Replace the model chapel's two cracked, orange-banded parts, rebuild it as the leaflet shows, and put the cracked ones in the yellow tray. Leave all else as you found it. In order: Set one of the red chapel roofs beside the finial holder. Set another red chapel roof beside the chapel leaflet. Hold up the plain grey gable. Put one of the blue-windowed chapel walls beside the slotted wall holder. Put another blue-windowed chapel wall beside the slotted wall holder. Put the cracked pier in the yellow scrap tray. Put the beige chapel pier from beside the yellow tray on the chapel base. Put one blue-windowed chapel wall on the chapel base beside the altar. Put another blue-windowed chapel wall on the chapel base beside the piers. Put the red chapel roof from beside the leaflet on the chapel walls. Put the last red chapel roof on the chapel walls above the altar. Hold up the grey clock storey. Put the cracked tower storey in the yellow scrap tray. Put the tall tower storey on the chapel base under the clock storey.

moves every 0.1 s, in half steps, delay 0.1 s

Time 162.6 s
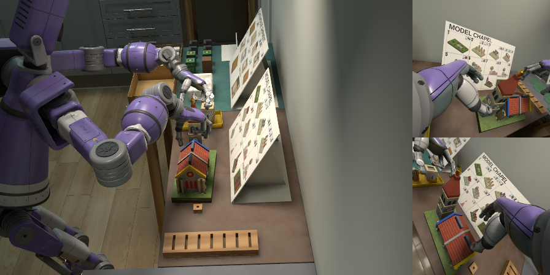C534 R473741601500600500587500549068t515505624i523588625m506588626r491540566e428699517 L472743661494558419400497506071t514496624i524411626m506411625r490460566e376716709

L481466519
L488474513
L492488506
hold
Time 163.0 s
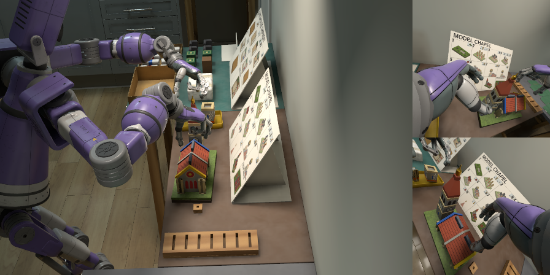C534 R473741601500600500587500549068t515505624i523588625m506588626r491540566e428699517 L468737665494558419400497506071t514496624i524411626m506411625r490460566e373713713

L500500500
hold
hold
hold
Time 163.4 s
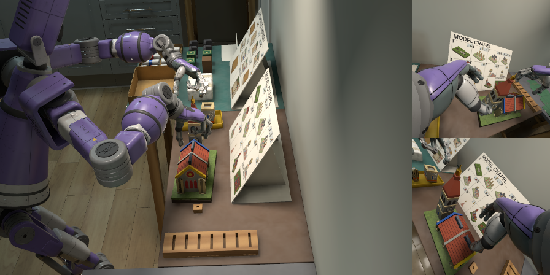C534 R473741601500600500587500549068t515505624i523588625m506588626r491540566e428699517 L468736665493558419400497506071t514496624i524411626m506411625r490460566e373713713

hold
hold
hold
hold
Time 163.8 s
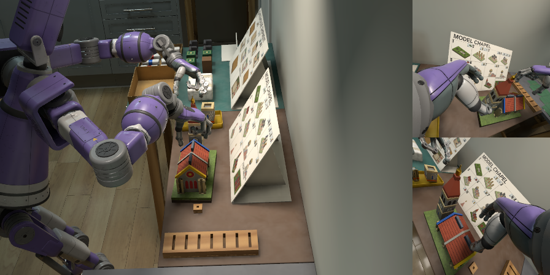C534 R473741601500600500587500549068t515505624i523588625m506588626r491540566e428699517 L468736665493558419400497506071t514496624i524411626m506411625r490460566e373713713

done
